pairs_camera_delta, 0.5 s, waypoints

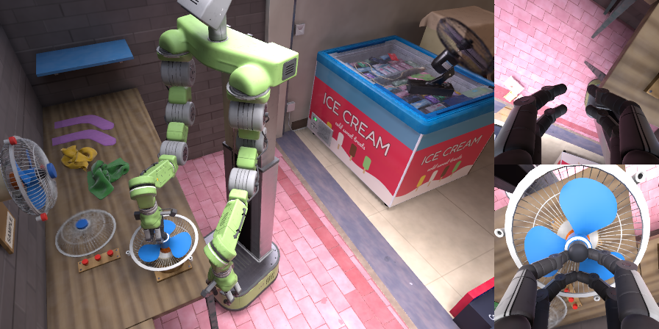R -333 260 1217, 0 74 68, 10 67 -73, 20, tips 16 -15 145, 18 21 147, -18 5 141, -18 -5 141. L -77 432 1114, 0 73 68, -78 -43 46, 30, tips 18 23 147, 18 -23 147, -18 -23 146, -18 23 147. Base. Camera 1196, 0 -74 -68

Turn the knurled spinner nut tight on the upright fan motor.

R: position x=+3 y=-2 z=+1 rotation rx=+0.1 ry=+3.0 rz=+2.1 grip=-20 thumb thumb_x=+1 thumb_y=+3 thumb_z=-1 index index_x=+0 index_y=-6 index_z=-2 middle middle_x=+0 middle_y=-3 middle_z=-1 ring ring_x=+0 ring_y=+3 ring_z=-1 | L: position x=+0 y=-1 z=+0 rotation rx=-0.1 ry=+0.0 rz=+0.0 grip=+1 thumb thumb_x=+0 thumb_y=+0 thumb_z=+0 index index_x=+0 index_y=+0 index_z=+0 middle middle_x=+0 middle_y=+0 middle_z=+0 ring ring_x=+0 ring_y=+0 ring_z=+0 | base forward=+0 left=+0 turn_left=+0.0
